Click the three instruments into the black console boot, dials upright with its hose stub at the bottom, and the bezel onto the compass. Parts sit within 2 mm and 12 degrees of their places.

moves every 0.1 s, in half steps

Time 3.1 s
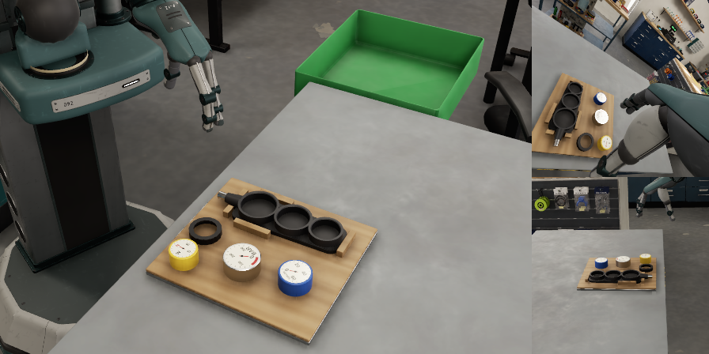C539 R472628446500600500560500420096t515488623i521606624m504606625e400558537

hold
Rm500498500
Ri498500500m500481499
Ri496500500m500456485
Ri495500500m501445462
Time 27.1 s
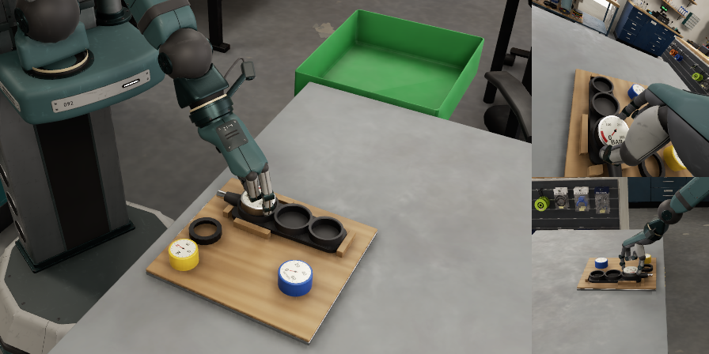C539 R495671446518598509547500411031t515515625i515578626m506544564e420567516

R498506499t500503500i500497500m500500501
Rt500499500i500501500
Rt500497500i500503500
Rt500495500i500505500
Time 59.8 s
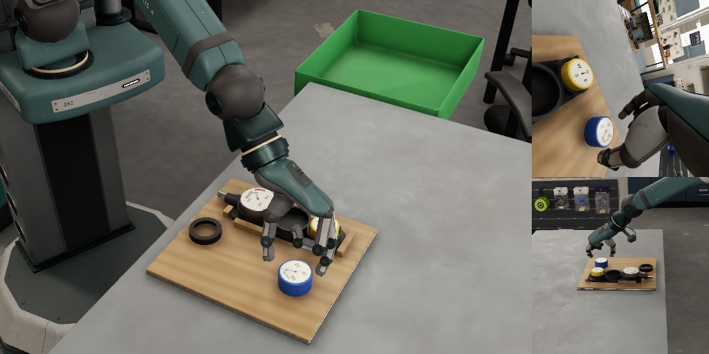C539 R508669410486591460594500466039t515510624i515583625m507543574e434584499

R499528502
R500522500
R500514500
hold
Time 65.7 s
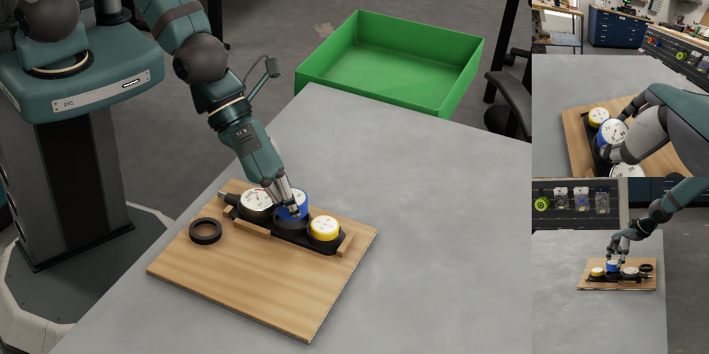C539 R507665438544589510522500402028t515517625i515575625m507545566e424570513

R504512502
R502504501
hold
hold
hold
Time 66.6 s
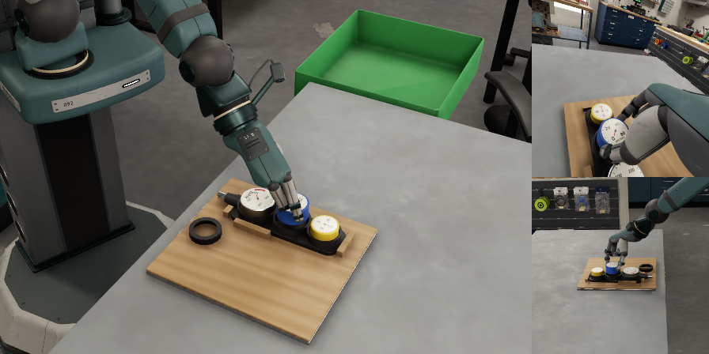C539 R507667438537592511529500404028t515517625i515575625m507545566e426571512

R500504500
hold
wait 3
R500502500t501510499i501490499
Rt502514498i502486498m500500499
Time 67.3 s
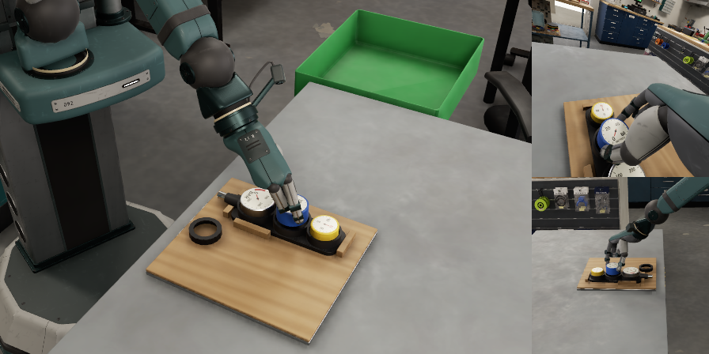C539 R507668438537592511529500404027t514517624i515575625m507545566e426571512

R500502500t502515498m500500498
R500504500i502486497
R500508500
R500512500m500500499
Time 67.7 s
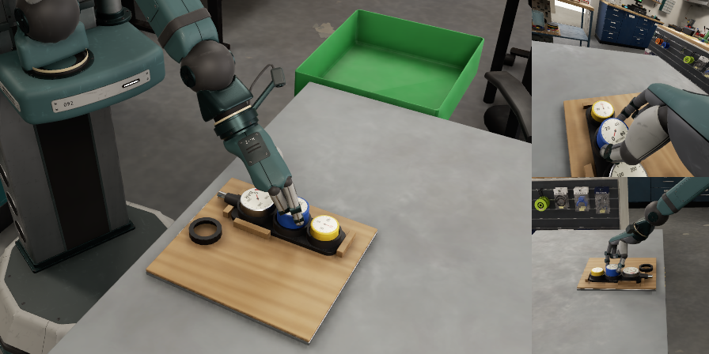C539 R508669438537592511529500404027t515517625i515574625m507545564e426572511

R500516500
R500516500
R500514500
hold
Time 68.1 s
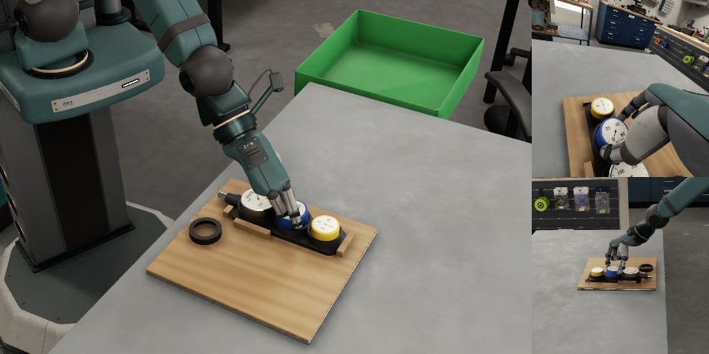C539 R507671438537592511529500404027t515517625i515574625m507545563e427572511

hold
hold
R497502501501510489500
R496502503505520478500t502514497i501488498
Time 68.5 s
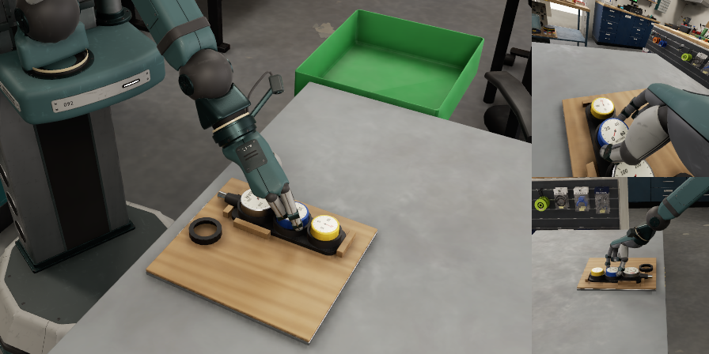C539 R507671438542590510524499403027t515517625i515574625m507545563e427572511

R495502502506524474500
R496504500505522473500t501510499i501491499
R497502501502514483500t500503500i500497500
Rt499499501i500501500
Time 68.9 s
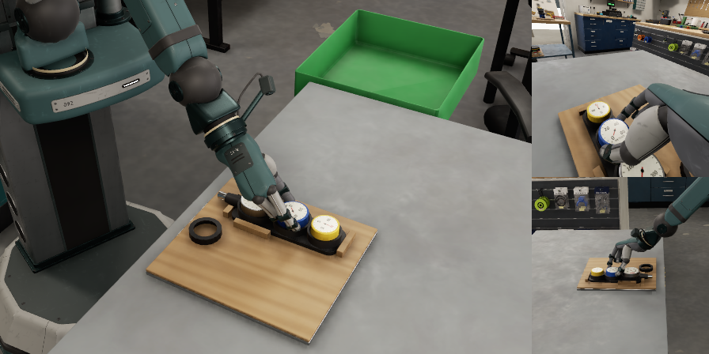C539 R507671438556582506511500401028t515517624i515575626m507545563e426572511

Rt500496500i500502500
R500500500500500500500t500495500i500504500
hold
Rt500498500m500499502
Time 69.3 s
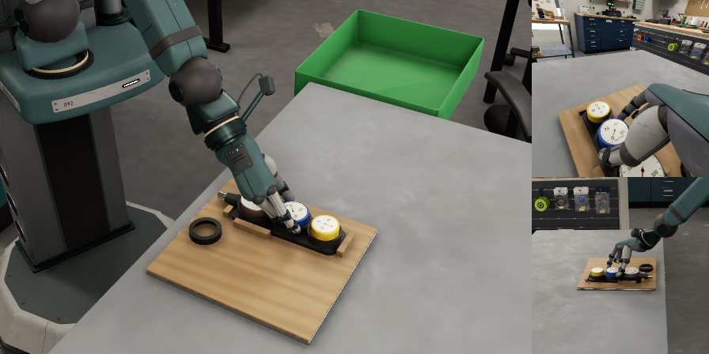C539 R507672438556582506511500401035t515512625i515579626m507545563e426572511

Rt500500499i500502500m500499506
R500498500t500501500
R500482500m500500506
R500468500499498502500t500507500i500494500m500500506
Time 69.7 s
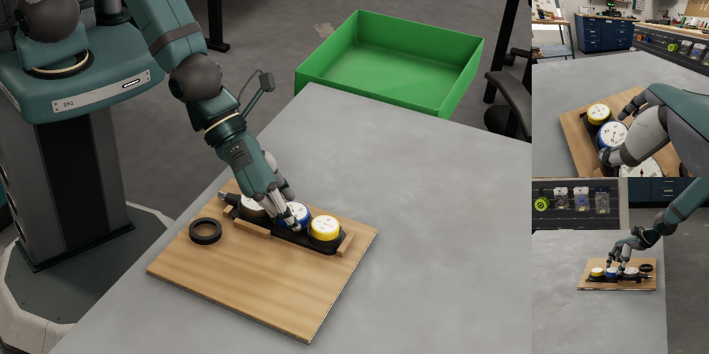C539 R507669438556582506512500401034t515513625i515580626m507543570e426571512

R501474498499492511500t500512500i500488500
R504490497498484521500t500512500i500488500
R505498498496478525500t500511500i500494500
R504498500494476526500t500503500i500494500
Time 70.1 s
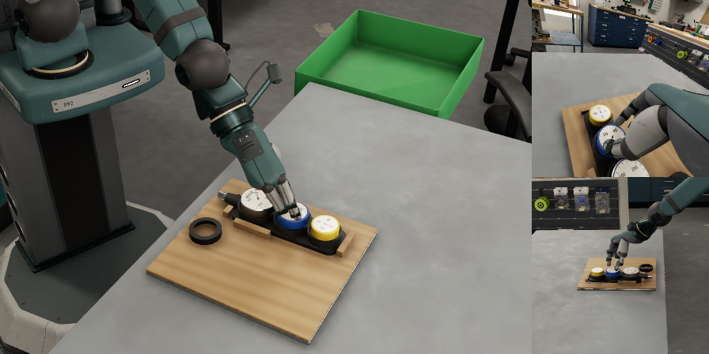C539 R507667438542590510524500403014t515526625i515568626m507543574e425571512

R504498502493476523500t500504500
R504500500494476521500t500502499i500495499
R504500500492474521500t500508498i501492498m500500498
R504498500490474520500t500501500i500501500m499500501
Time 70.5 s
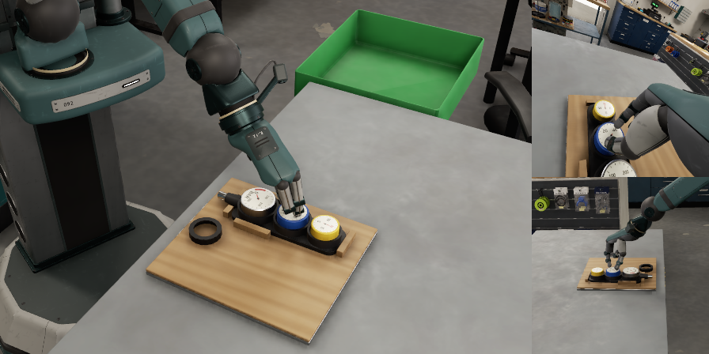C539 R507667438524597511542500409006t515531623i516561624m507543573e427572511

R504498502490474520500i500502501
R504498502491472518500
R504500502489472517500
R504500502487472516500
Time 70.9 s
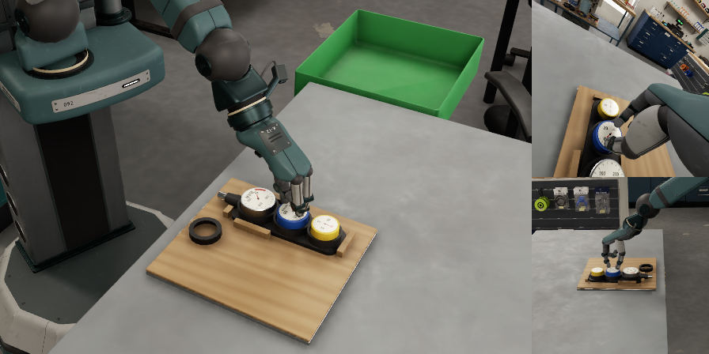C539 R508667438508599506560500420009t515529624i515564626m506543575e428573511

R504500502488472514500
R503500504488474514500
R501504503494484508500
R502510501
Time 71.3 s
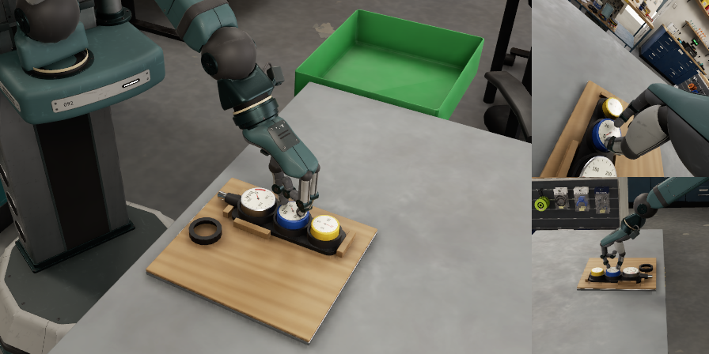C539 R508668438500600500572500430009t515529624i516564626m506543575e429573511

R502514501
R499516502500500500500
R499522502i499501500
R499528502i499502500
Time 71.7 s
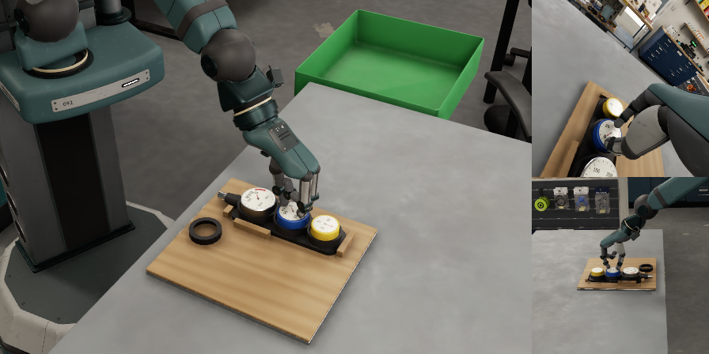C539 R508668438501600499572499430009t515529624i515563625m506543575e429574510

R500534500
R498538499
R497538501
Ri500503500
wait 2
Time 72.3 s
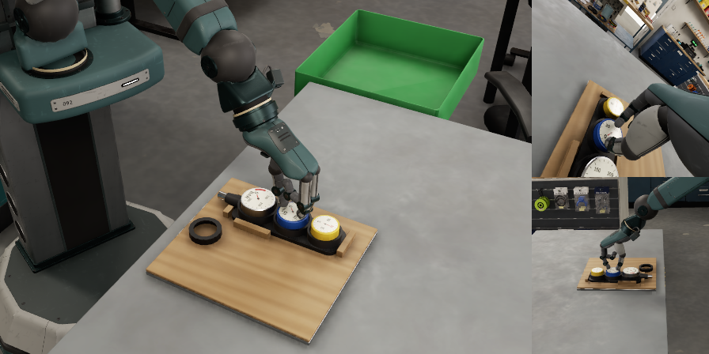C539 R508668438500600499572499430010t515529624i515564625m506544575e430574510

R500512500
R500492500503502499500t501496501i500506501
R498488499505512494500t501488501i500511501
R496490498509524487500t500484500i500515500
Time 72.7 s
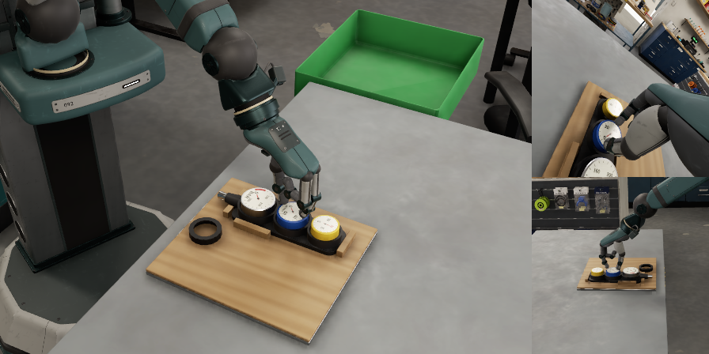C539 R508667438501600502569500428017t515525625i515570625m506543575e429573511

R496498498511528483500
R496500498511528483500
R496500498511528483500t500497500
R495502497512528481500
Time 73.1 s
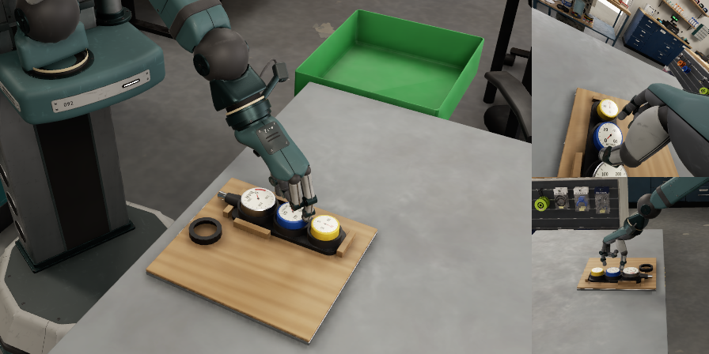C539 R508667438515598509552499415034t515513624i515581625m506543575e427572511

R494502499512528481500
R496500500510526480500
R496500500508526479500
R496502500506524479500
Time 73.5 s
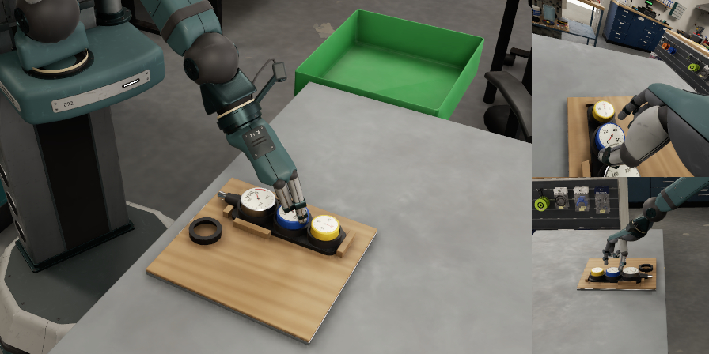C539 R507667438532594511534500406035t515512625i515581625m506543575e426571512

R495502502505524476500
R495506502505522478500
R497514501505514487500
R500522500
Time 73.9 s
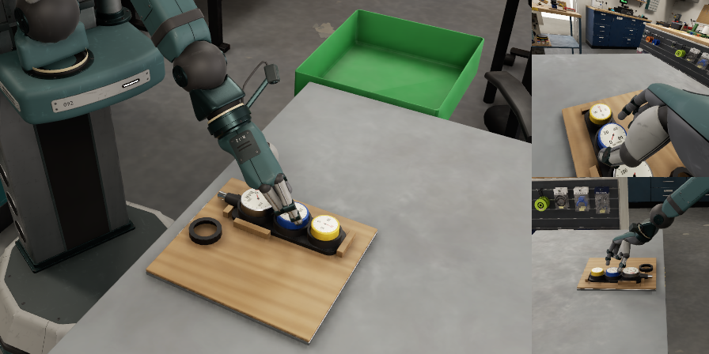C539 R507668439547588509519500402035t515512625i515581625m506543575e425571512

R500522500
R500516500
R498508499
hold
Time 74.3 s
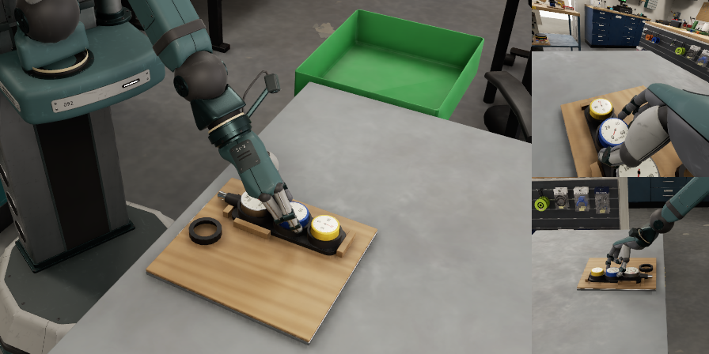C539 R507671439547588509519500402035t515512625i515581625m506543575e426572511

R500500500
Rt500506500i500495500
hold
Ri500495500
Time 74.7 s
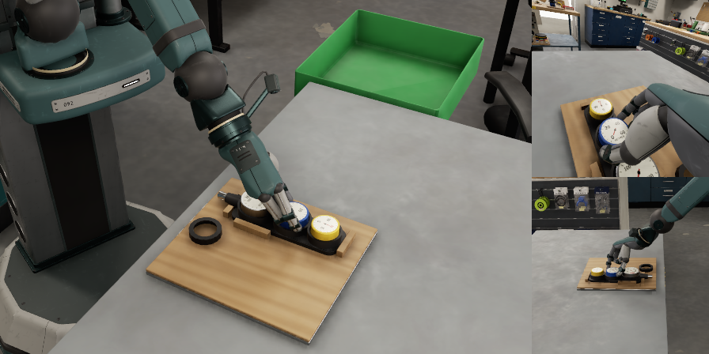C539 R507671439547588509519500402029t515517625i515578625m506543575e426572511

Rt500504500i500501500
Rt500500499i500499500
Rt500504499i500495500m500500498
Rt501508499i501491499m501500497
Rt501510499i501490499m501500497
Rm500500497
R500498500t500511499i500489499m500500497
R500494500m500500497
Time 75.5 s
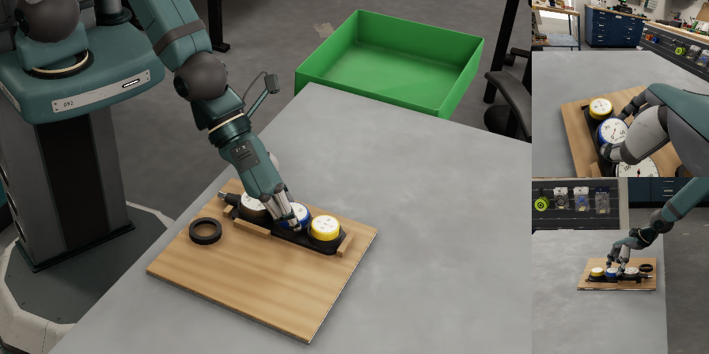C539 R507671439547588509519500402026t515519624i515576625m506544570e426572511

R500494500m500500497
R500492500
Ri502489498m500500497
hold
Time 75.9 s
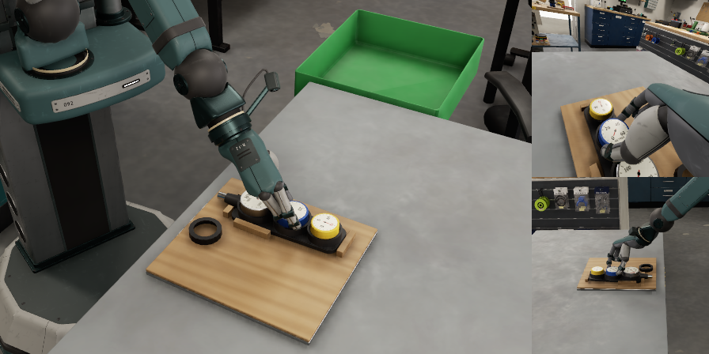C539 R507670438547588509519500402026t514519625i514576625m506544567e426571511

Rt502511498m500500497
hold
hold
R500502500i501490499m500501498
R500506500t501508499i501493499m500501499
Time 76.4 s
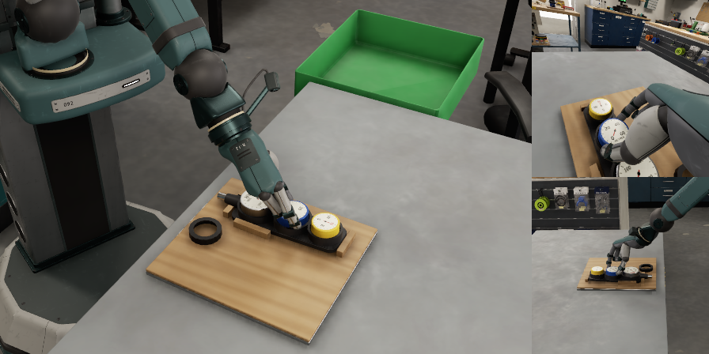C539 R507671438547588509519500402026t515518625i515576625m506544564e426572511

R499506502t500503500i500497500
Rt500499500i500501500m500499501
Rt500496500i500503500
Rt500494500i500504500
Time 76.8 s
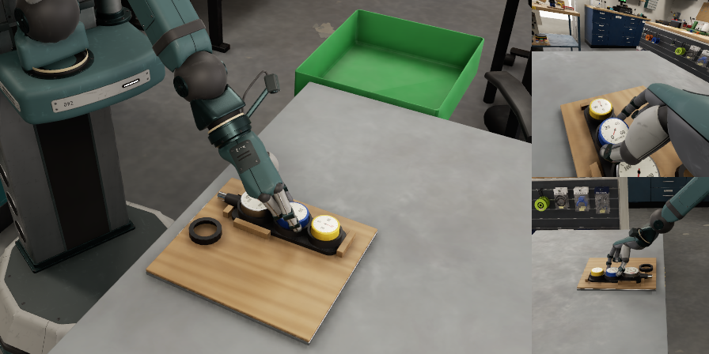C539 R507671439547588509519500402029t515517625i515578626m506544564e426572511

R500500500t500494500i500504500m500500505
Rt500497500i500502500m500500506
Rm500500506
R500498500m500500506
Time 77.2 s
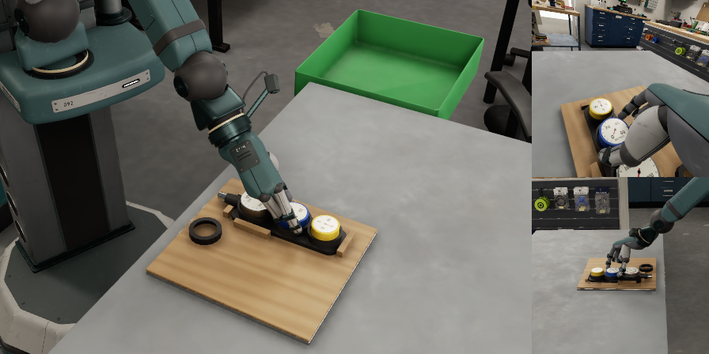C539 R507671439547588509519500402035t515512625i515582626m506543569e426572511

R500482500
R496468500t500497500i500503500
R474470498498500504500
R447484494498502508500m500500501
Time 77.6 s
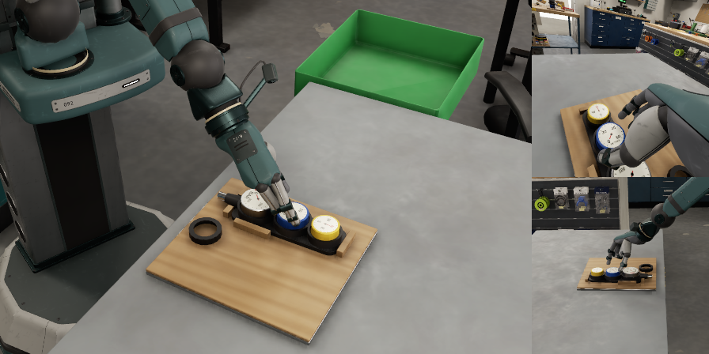C539 R505667438547588509519500402038t515510625i515584626m506543574e423570513

R424494491498504508500
R413498490498508508500
R407500489500508509500
R409504490500508509500
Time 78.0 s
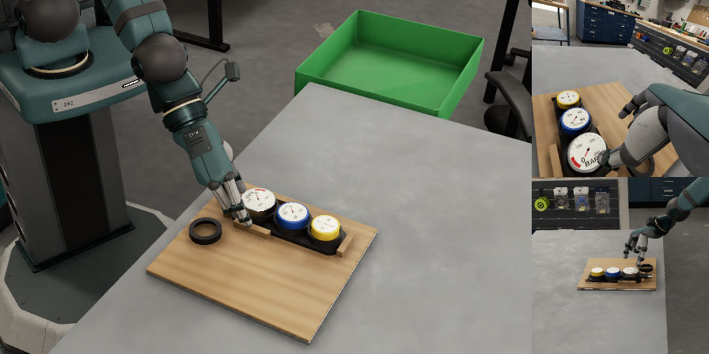C539 R487666436541591506514500401040t515509625i515584626m506543574e415566517

R424510491499506506500
R445514493499504506500
R471510495
R488502496
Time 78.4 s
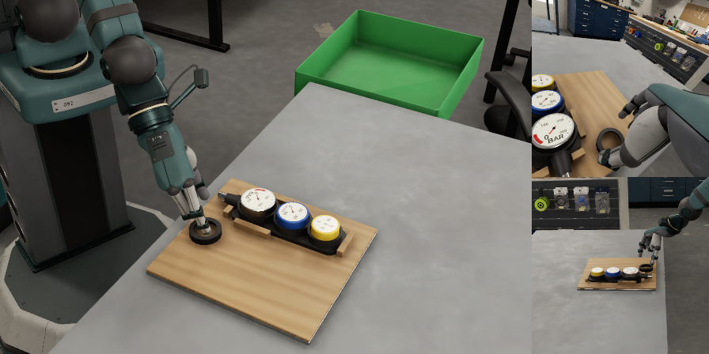C539 R475668435538592504511500401040t515509625i515584626m506543574e412564518

hold
hold
R501518498
R501536498
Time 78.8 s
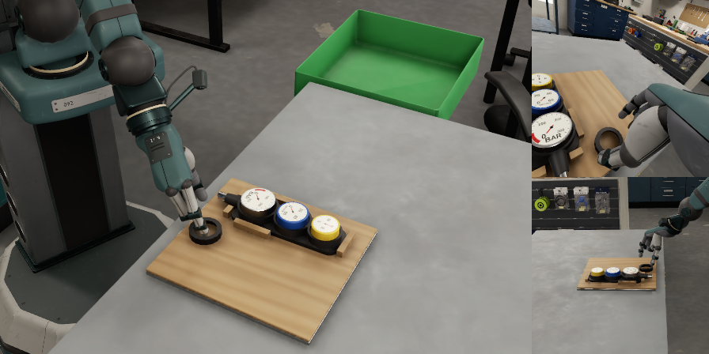C539 R474669435538593504511500401040t515509625i515584626m506543574e412565517

R501536498
R500526500
R499518502
R500512500
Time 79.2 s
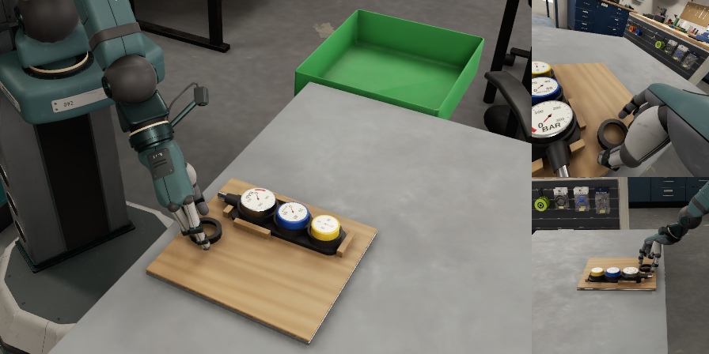C539 R475676435538593504511500401040t515509625i515584626m506543574e414566514

R498506499
hold
Rt500504500i500496500
R500502500
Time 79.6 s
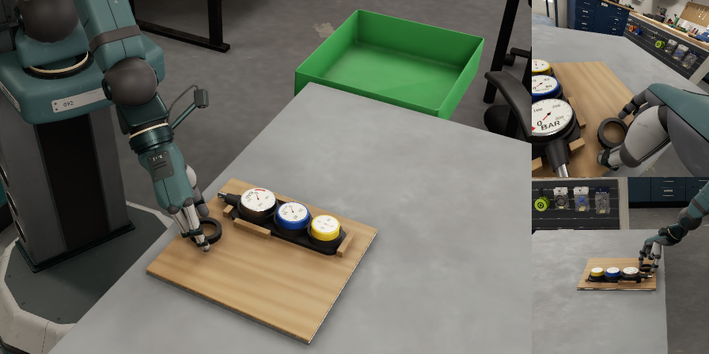C539 R474676435538593504511500401038t515510625i515582626m506543574e415567513

Rt500504500i500495500
Rt500504500i500495500
Ri500495500
Rt500504500i500495500
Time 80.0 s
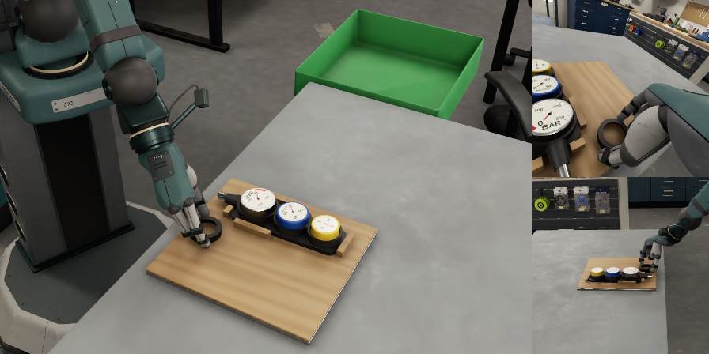C539 R475676435538593504511500401033t516512625i515577626m506543574e415567513

Rt499504500i500494500
Rt499504500i500494500
Rt499502500i500497500
Rt500507499i501494499m500500498
Rt500511499i501491498m500500497
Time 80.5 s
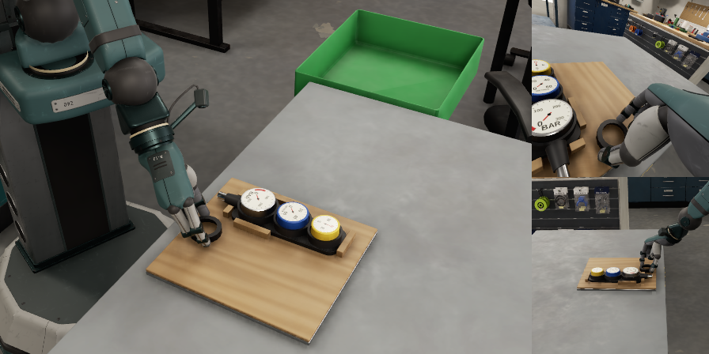C539 R475676435538593504511500401031t516512625i515574626m506543574e415567513

Rt500512499i501490498m500500497
Rt500513499i501489498m500500497
Rm500500497
Rm500500497
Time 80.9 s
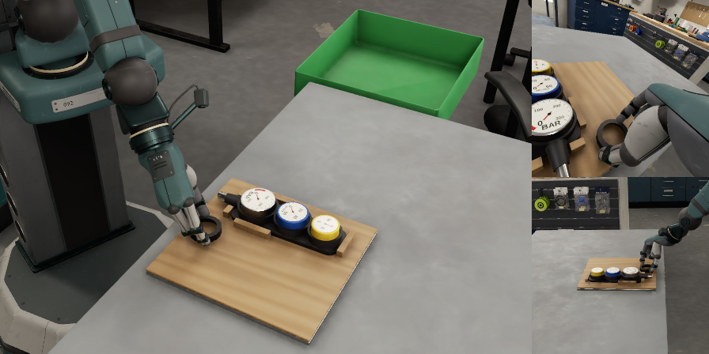C539 R475676435538593504511500401030t516513625i515573625m506543570e415567513

Rm500500497
hold
R498500499m500500497
R498494499
R501482498m500500497
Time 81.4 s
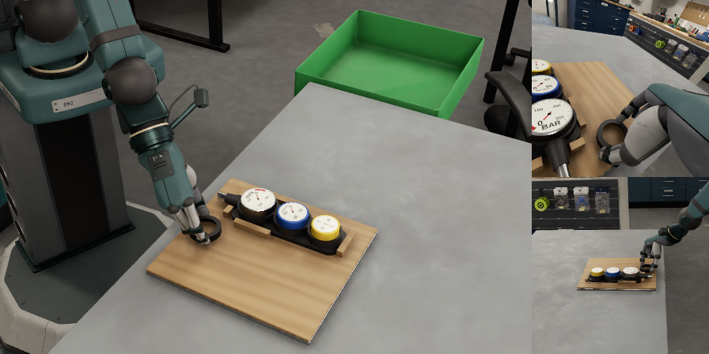C539 R474676435538593504511500401030t516514625i515573625m506543565e414566514

R510468498500498500500
R523458498500496500500
R549460496500492500500m500501499
R572464494500488500500
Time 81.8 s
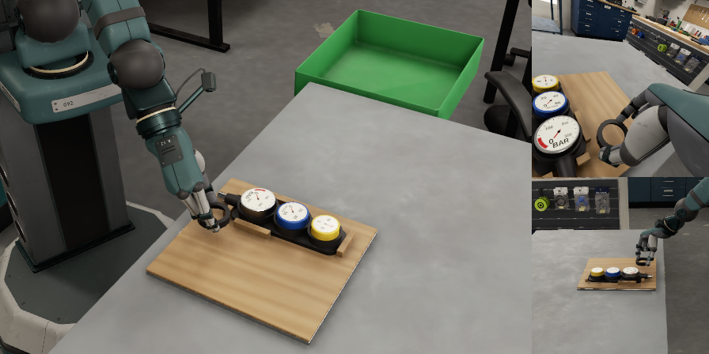C539 R480668434537593505514500401030t515514625i515573625m506544563e414565516

R586476494500488500500
R589484493501488498500
R590490494501488498500
R592496495499488497500
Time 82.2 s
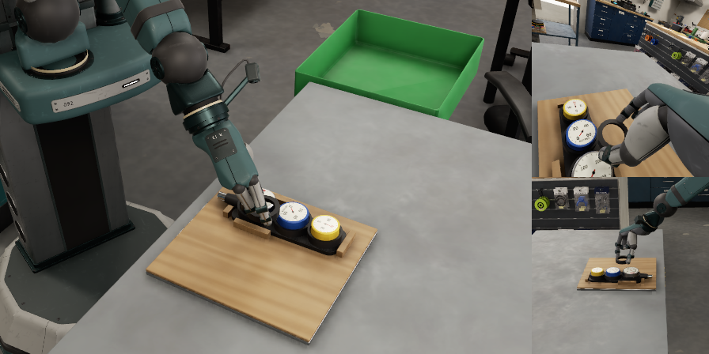C539 R499664433537593509523501403030t515514625i515573625m506544563e422569512

R588500495499490497500
R581502496501490498500
R566504498
R547508499499494497500
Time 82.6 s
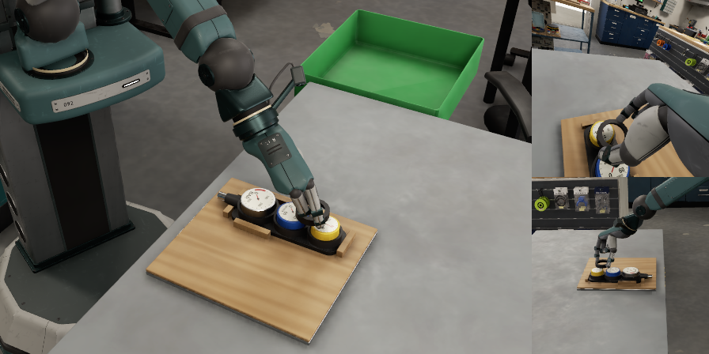C539 R516665432536592512530501404030t515514625i515573625m506544563e431576508

R525510499
R507512499
R500508500
hold
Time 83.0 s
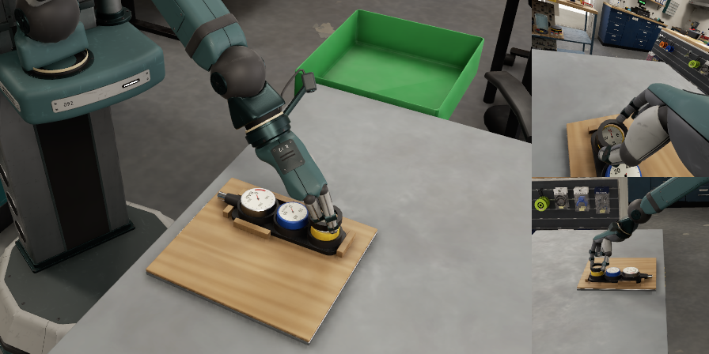C539 R519667432537592512531500405030t515514625i515573625m506544563e433578507

R500500500500500500500
hold
hold
R499504497t501514498i501488498m500501500
R501506494t501515498i501487497
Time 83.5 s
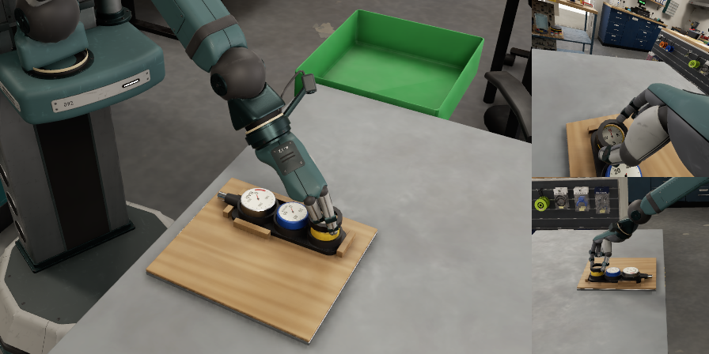C539 R519667431537592512531500405030t516514625i515573626m506545563e433578506

R501504494
R499502497
Ri502486497
R500502500
R500506500
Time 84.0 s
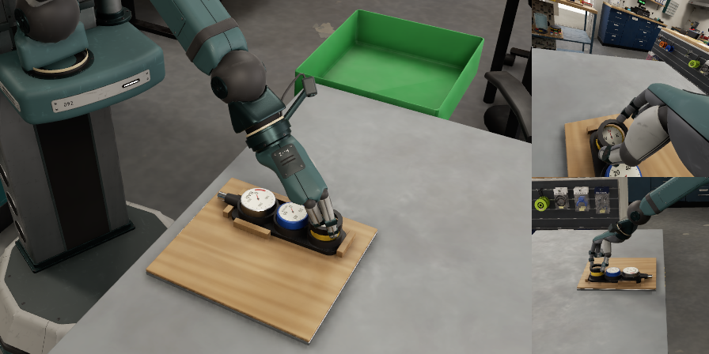C539 R519668431537592512531500405030t516514625i515573625m506545563e433578506

R500510500
R500510500
R500510500
hold
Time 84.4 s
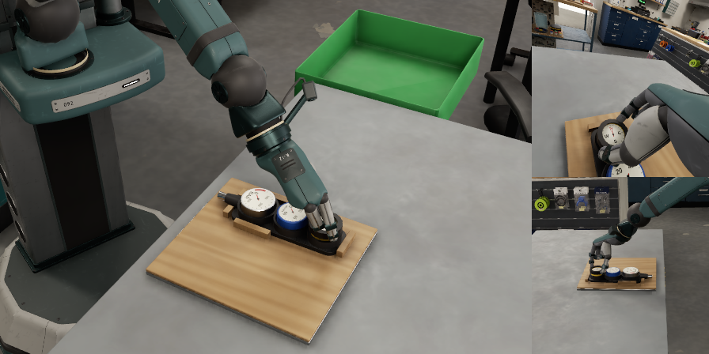C539 R519670431537592512531500405030t516514625i515573625m506545563e434579505

hold
Rt500511499i501490499
Rt500504500i500497500
Rt500499500i500501500
Rt500497500i500503500
Rt500495500i500505500
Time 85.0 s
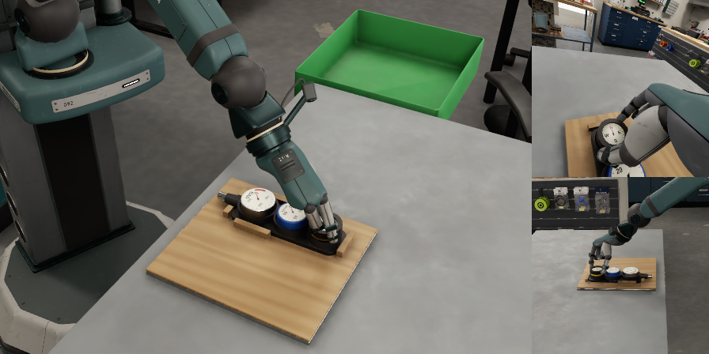C539 R519670431537592512531500405034t516512625i515576626m506545563e434579505

R500502500t499496500i500507500m500499505
Rt499500500m500500506
Rt499502500i500503500m500500506
R500496500m500500506
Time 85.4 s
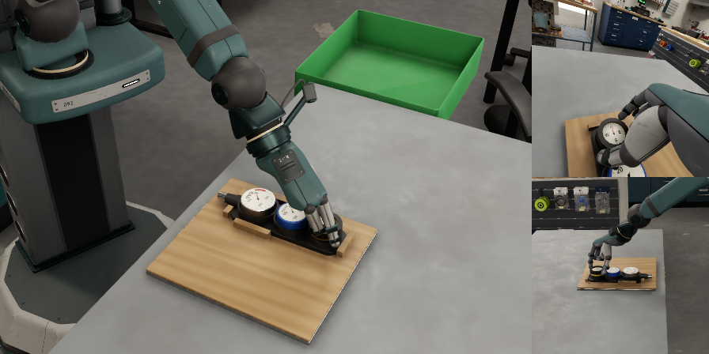C539 R519670431537592512531500405038t515511625i515582626m506545569e434579505

R500482500t500502500m500499505
R500470500499498502500t500506500i500494500m500499504
R502478501497490510500t500511500i500488500
R504492500494480517500t500511500
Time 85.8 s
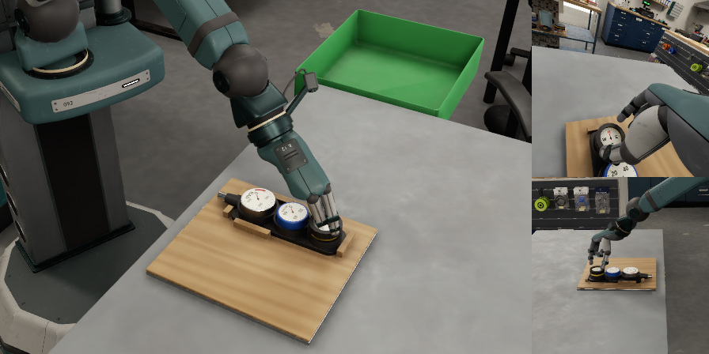C539 R519666431531594512536500407025t515518625i515574626m506544574e433578506

R504498500492476521500t500503499i501496499
R504498502492474521500t500507498i501492498m500500498
R503500504490474520500t500500499i500497500m499500500
R504500504489474517500t500504500i500495500m500500499
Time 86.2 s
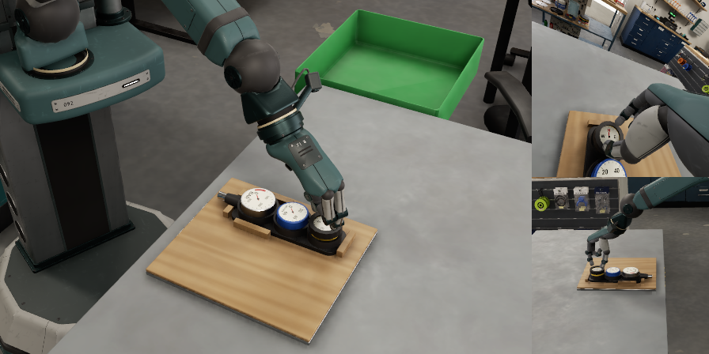C539 R519666431515598510554500416017t515524623i516568625m506543573e435580505

R504498504487474516500t501506499i501493499m500500497
R504498502487474516500t500500501i499500500m500500501
R503502504488474514500i499505501
R503502504488474514500i499506501
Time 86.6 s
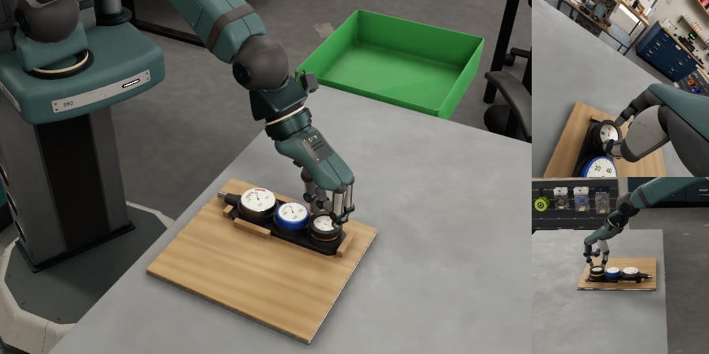C539 R520666432502600502570500428016t515524624i515568625m506543574e436581505

R501506503494484508500t500499500
R502512501
R500514500500500500500
R499516502
